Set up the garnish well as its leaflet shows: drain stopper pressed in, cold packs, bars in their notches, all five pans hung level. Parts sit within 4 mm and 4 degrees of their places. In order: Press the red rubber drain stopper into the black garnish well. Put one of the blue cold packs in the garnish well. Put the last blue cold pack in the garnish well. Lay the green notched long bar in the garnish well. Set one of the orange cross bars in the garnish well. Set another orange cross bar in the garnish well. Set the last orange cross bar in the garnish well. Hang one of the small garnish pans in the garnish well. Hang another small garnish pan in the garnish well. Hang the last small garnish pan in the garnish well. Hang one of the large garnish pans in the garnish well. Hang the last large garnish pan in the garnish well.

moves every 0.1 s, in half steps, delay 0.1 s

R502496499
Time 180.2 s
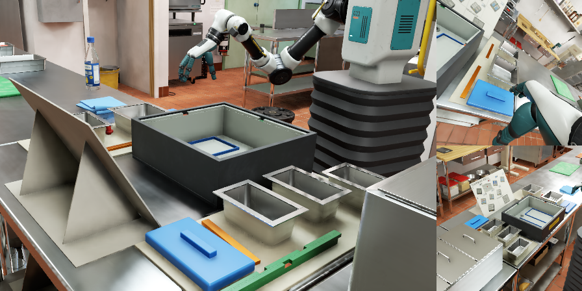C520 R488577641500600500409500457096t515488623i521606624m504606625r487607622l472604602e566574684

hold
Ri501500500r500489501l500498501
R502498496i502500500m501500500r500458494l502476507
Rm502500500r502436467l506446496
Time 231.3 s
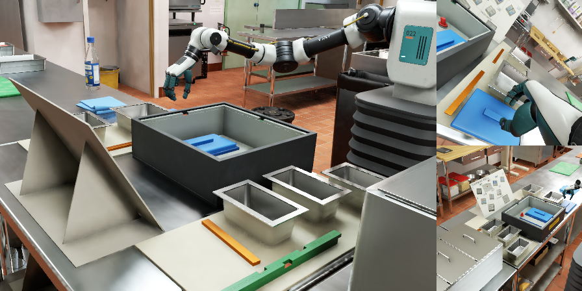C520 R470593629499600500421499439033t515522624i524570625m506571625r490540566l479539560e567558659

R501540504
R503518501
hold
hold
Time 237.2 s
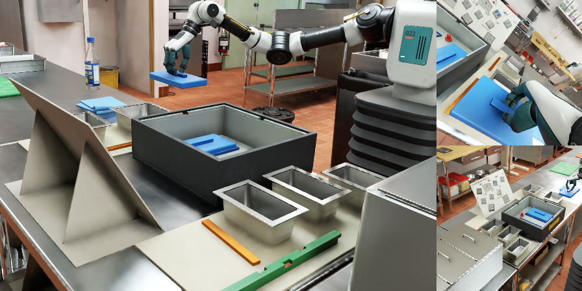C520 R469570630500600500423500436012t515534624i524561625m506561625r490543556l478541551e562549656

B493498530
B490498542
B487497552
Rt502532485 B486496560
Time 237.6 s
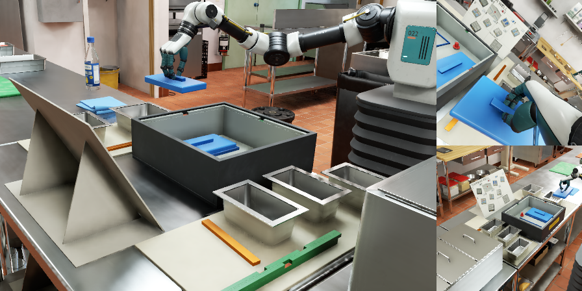C520 R468570613500600500430500428012t515534624i524561625m506561625r490543556l478541551e558549650

B484495568
B483495573
B482495576
B482495577
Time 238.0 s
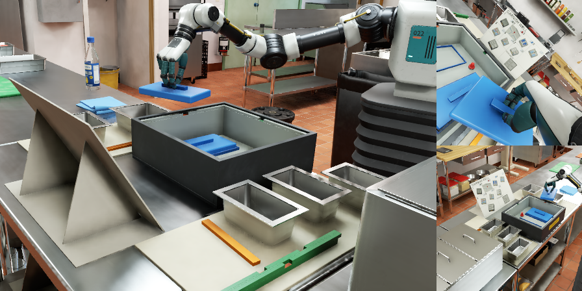C520 R472570578500600500446500416012t514534623i523560625m506561625r490543556l478541551e552549634

B482495576
B483496571
B484496567
B486496560
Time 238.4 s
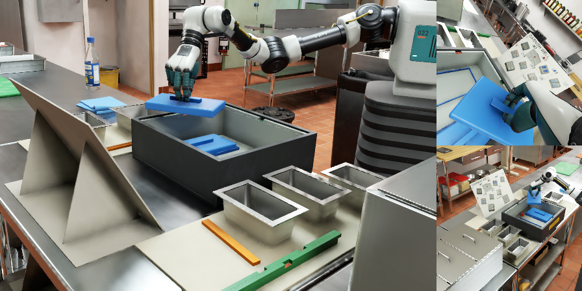C520 R484570542500600500467500406012t514534623i523560625m506561625r490543556l478541551e549549614

B488497549
Rt504531486i497484494 B490498540
B493498528
B496499515
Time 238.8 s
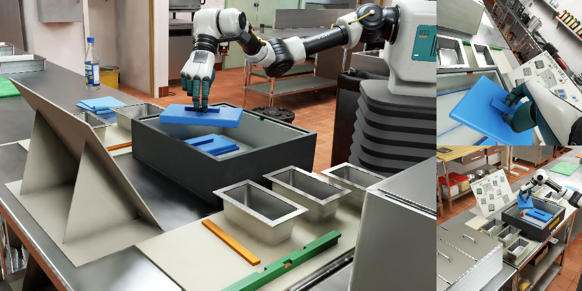C520 R495570522500600500480500402012t514534624i523561625m506561625r490543556l478541551e550549600

hold
R504494502
hold
hold
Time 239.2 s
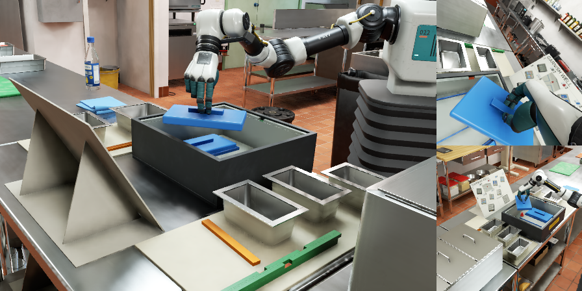C520 R496570519500600500482500402012t514534624i522561625m506561625r490543556l478541551e550549598

hold
R513496506501498502500
R525500505501494502500
R537506504504490502500
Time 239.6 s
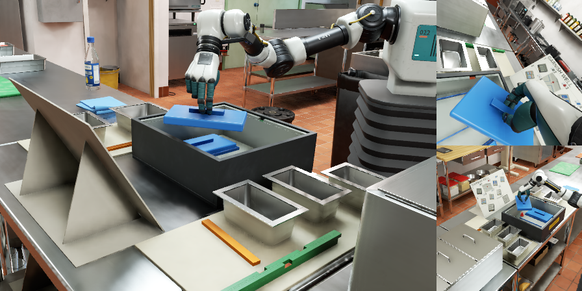C520 R497571520500600501483500401012t514534624i522561625m506561625r490543556l478541551e550549599

R544508504504486502500
R548510507504480502500
R546510508504474502500
R546510508505470504500
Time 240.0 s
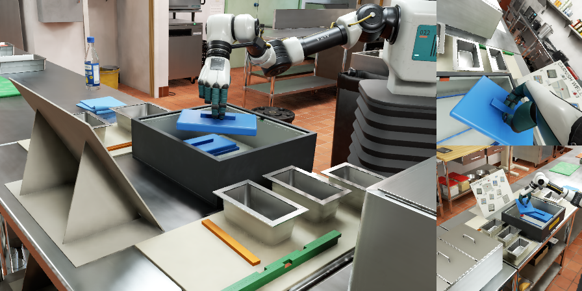C520 R505574520498600503494503400012t514534624i522561625m506561625r490543556l478541551e549550605

R547510505503466505500t503530486
R547510505503462505500
R545510506502458503500
R546522508502458503500
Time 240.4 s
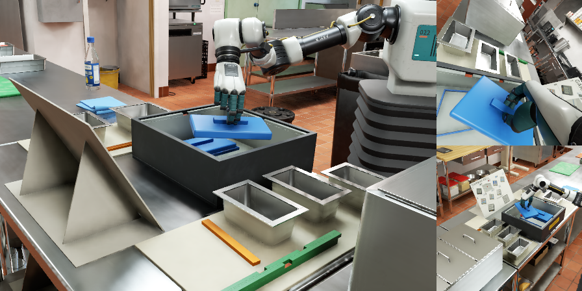C520 R514577521493600505518506402012t514534623i522561625m506561625r490543556l478541551e549551608

R546536508503460505500t503531486i498483493
R538564506502462503500
R529584504502462503500
R518580502501466502500
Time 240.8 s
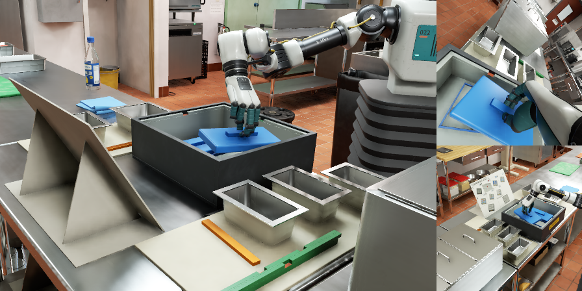C520 R521588522489599504544508411012t514534624i522561625m506561625r490543556l478541551e550554609

R510556501500472500500
R506526501500478500500
R505506504500484500500
R502494503498488501500
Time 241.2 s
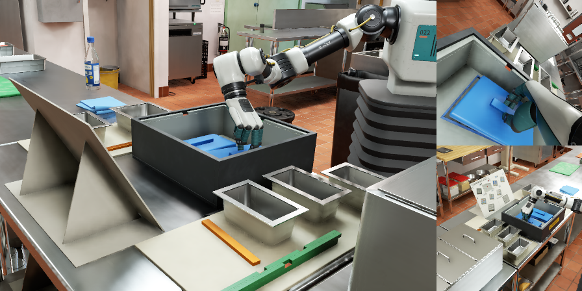C520 R522599522489599502560509421012t514534624i522561625m506561625r490543556l478541551e554560604

hold
hold
hold
hold
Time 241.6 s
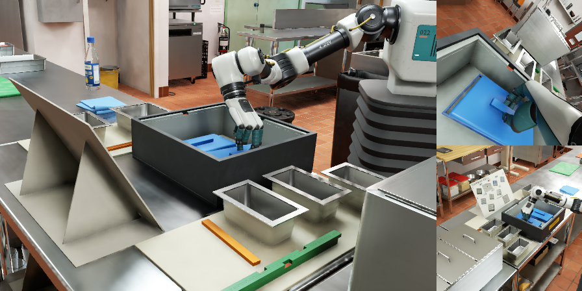C520 R522599522488599501563508423012t514534624i522561625m506561625r490543556l478541551e554560603

R504494502501498502500
R505498504
R505502504
R503504505501500502500
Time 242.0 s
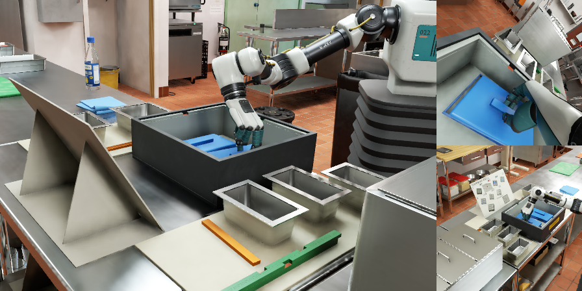C520 R522600522488599502564509424012t514534624i522561625m506561625r490543556l478541551e555561603

R502504503
R504504502
R507502500
R512498499
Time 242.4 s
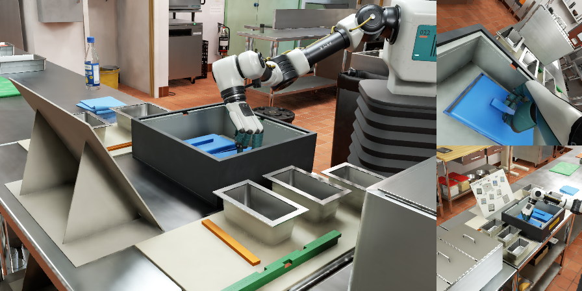C520 R522602522487599502564510424012t514534624i522561625m506561625r490543556l478541551e555562603

R513494498
R514492500
R512492499
R510494501499500498500
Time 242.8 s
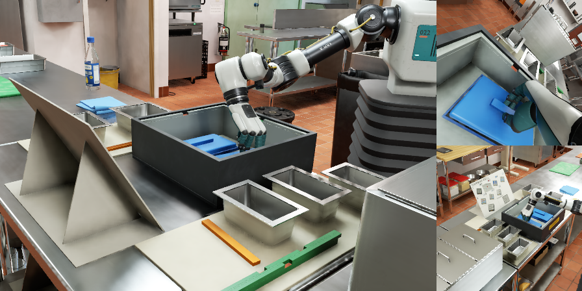C520 R524603522487599502564510424012t514534624i522561625m506561625r490543556l478541551e555563603

R506496501498500497500
R502500503497500492500
R501504502496500491500
R498504501497500488500t502531486
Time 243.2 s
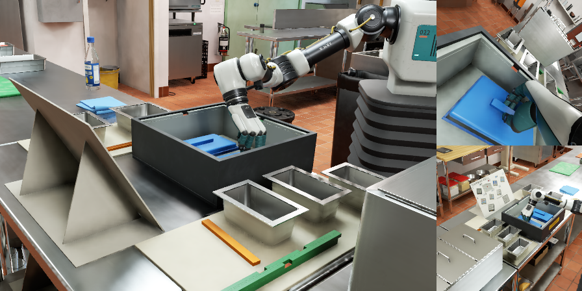C520 R525603522491600501564507424012t514534624i522560625m506561625r490543556l478541551e555562604

R498504501495500489500
R498504501496500491500
R498502504497500492500
R499500503
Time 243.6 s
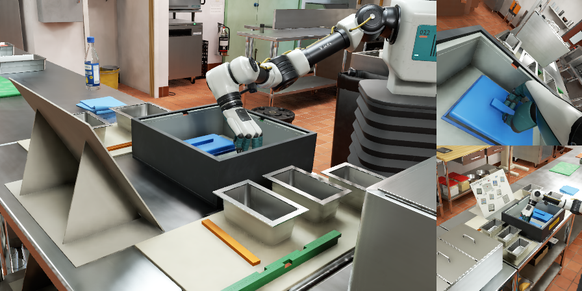C520 R524606522498600499564500423012t514533624i522560625m506560625r490543556l478541551e555562602

R499496503
hold
hold
hold
hold
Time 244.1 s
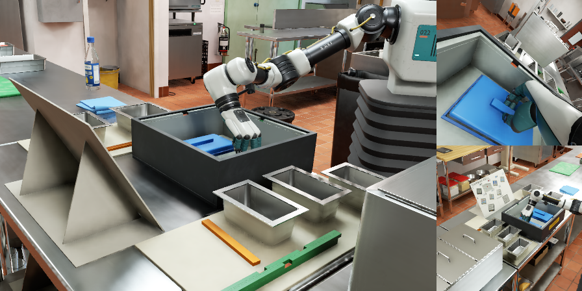C520 R523606522500600498564499423012t514533624i522560625m506560625r490543556l478541551e555562601

hold
R501496502t500516495i500492497m500492496
Rt501500500i500499500m500499500
R504494502t500498500i500502500m500502500
R504490502t500496500i499504500m500504500
R502478503t500490500i500511500m500510500r500499502l500499501
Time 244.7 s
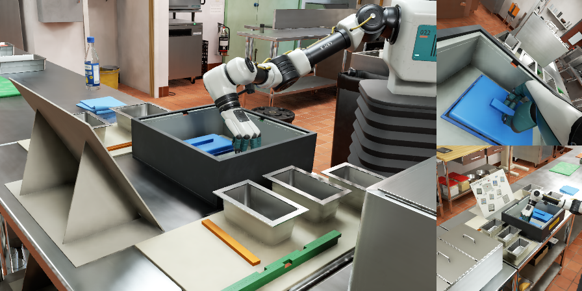C520 R523606522499600498564499423015t514531624i523561625m506562625r490543556l478541551e556562601

R502464503t501490500i501511500m500510500r501497503l501498505
R504470502t501494500i501506500m500506500r500498506l500499504
Rm501502500r500499504l501498504
Rr500500503l501499504
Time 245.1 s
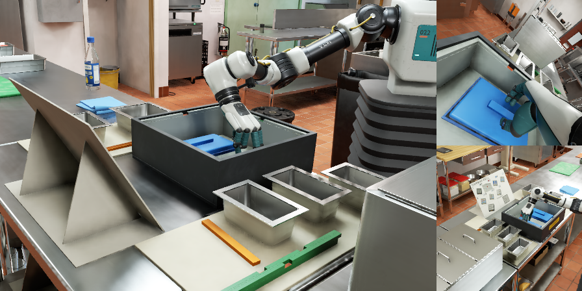C520 R523601522499600498564499423035t514522624i523572625m506572625r490540559l478540554e554560602

Rr500500502l501499504
Rr500500502l500501503
Ri501500500r500500502l500500502
Rr500500502l500500501
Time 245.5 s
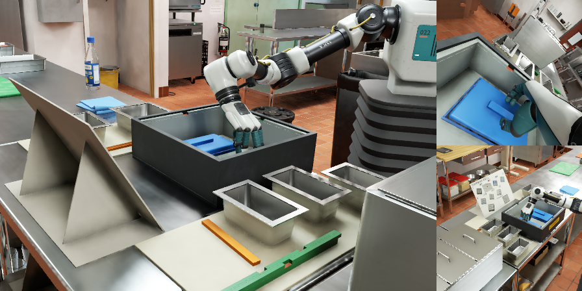C520 R523601522499600498564499423035t514522624i523571625m507572625r490540563l479539559e554560602

R501482504r500500502
R497456507500502500500r500500502
R491426511500506500500
R488402515500510500500
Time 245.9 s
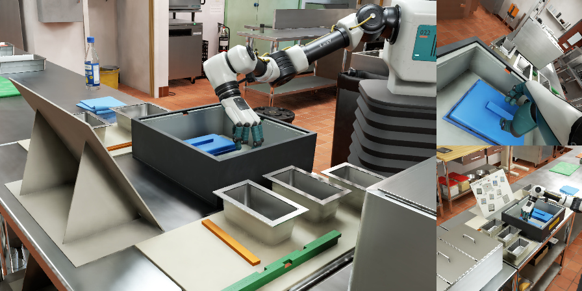C520 R523596523500600498564499423035t514522624i524571625m507572625r490540566l478539559e553559603

R488388518500510500500
R489382519500510500500
R488382518500510500500
R488380518500510500500
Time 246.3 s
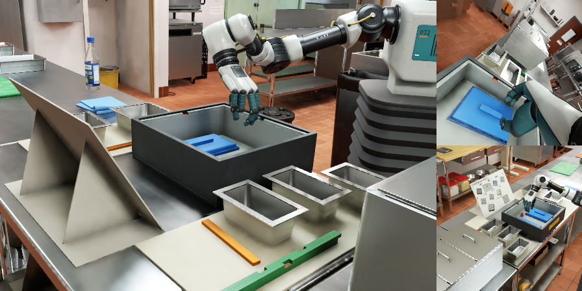C520 R519575526499600499558499418035t514522624i524571625m507572625r490540566l478539559e549549607

R488384518500510500500
R488388518500510500500
R490404514500508500500
R495426511
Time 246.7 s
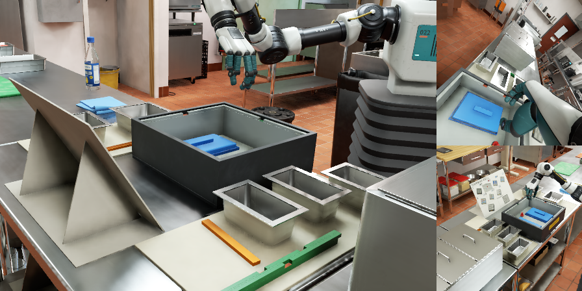C520 R516553529499600498552499415035t514522624i524571625m507572625r490540566l478539559e546540605

R497454507500504500500
R501478504
hold
hold
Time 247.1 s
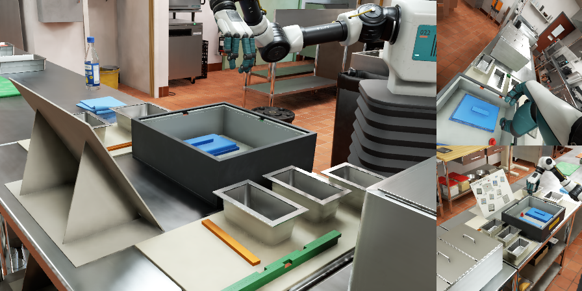C520 R515545530499600498550499414035t514522624i524571625m507572625r490540566l478539559e546538601

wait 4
R504498499
hold
hold
hold
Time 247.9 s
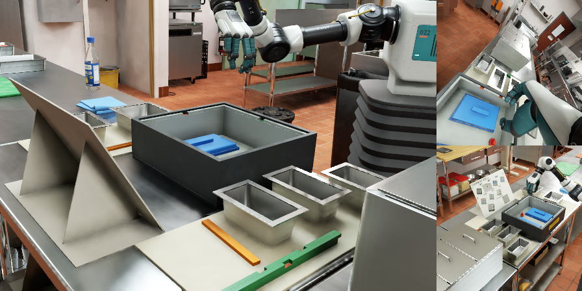C520 R515545530499600498550499414035t514522624i524571625m507572625r490540566l478539559e547538601

B500500501
B504498507
B512494518
B522489530
B530485542
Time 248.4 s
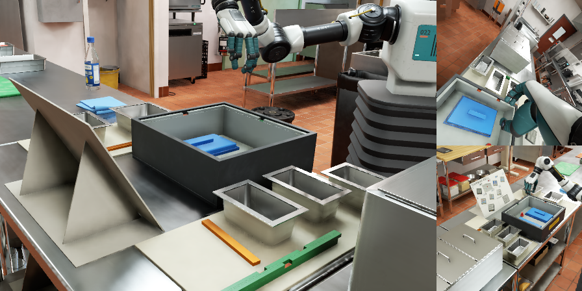C520 R517544523499600497553498415035t514522624i524571625m507572625r490540566l478539559e545538596

B536483552
B542481559
B545480564
R508492504501500502500 B547479567
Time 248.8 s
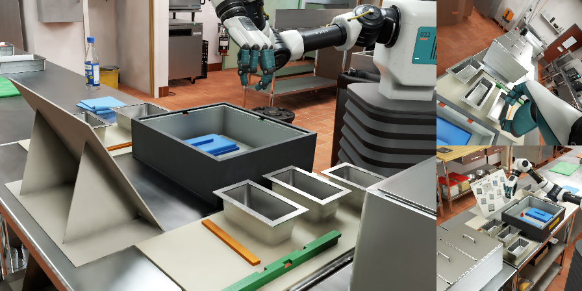C520 R523545482500600498566499425035t514522624i524571625m507572625r490540566l478539559e540538562

B547479567
R506496501 B546479565
B541481560
B536484552
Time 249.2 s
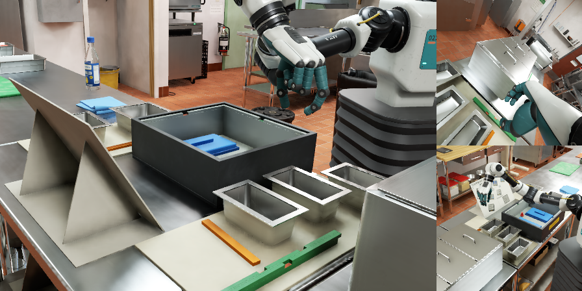C520 R540545437500600499580500440035t514522624i524571625m507572625r490540566l478539559e541538519

B529487542
B521490529
B512494517
hold
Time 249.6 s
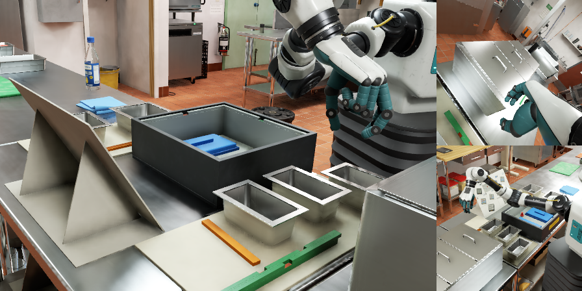C520 R554545412499600499586500449035t514522624i524571625m507572625r490540566l478539559e546538491

hold
hold
hold
hold
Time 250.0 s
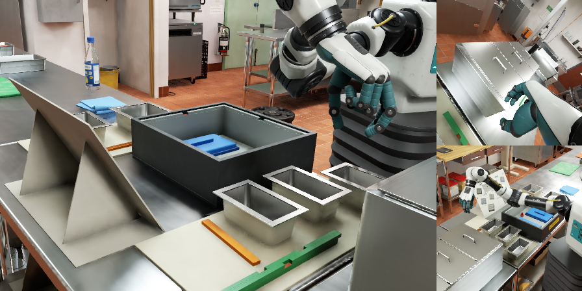C520 R555545413500600498586499450035t514522624i524571625m507572625r490540566l478539559e547538489

hold
hold
hold
hold
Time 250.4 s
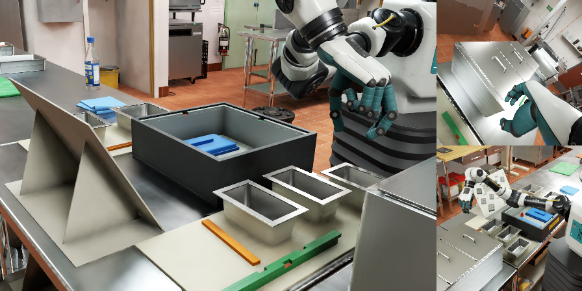C520 R555545412500600499586499450035t514522624i524571625m507572625r490540566l478539559e547538488

R494518506502504499500
R486544507503508498500
R475570509507512496500
R472584512508514494500
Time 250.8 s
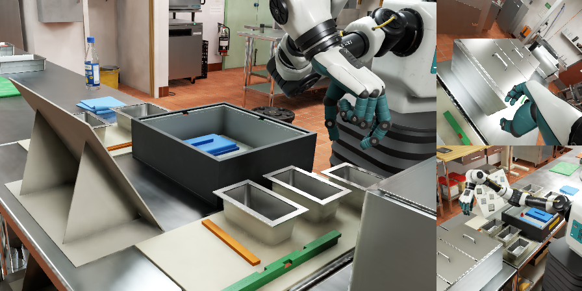C520 R553551413501600500585499447035t514522624i524571625m507572625r490540566l478539559e545538491

R469592511508516494500
R467596512508516494500
R467598512508518494500
R470596513507518493500
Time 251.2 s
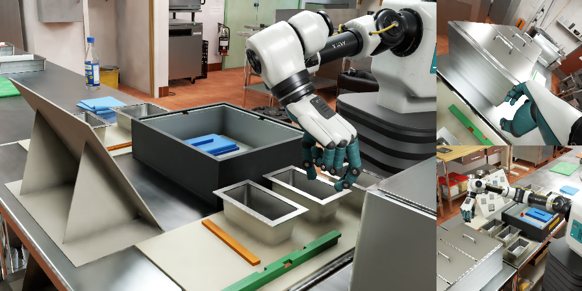C520 R546570415505600506578500438035t514522624i524571625m507572625r490540566l478539559e538538500

R467596512507518493500
R467594512507516493500
R470592513506516494500
R473584511506514494500
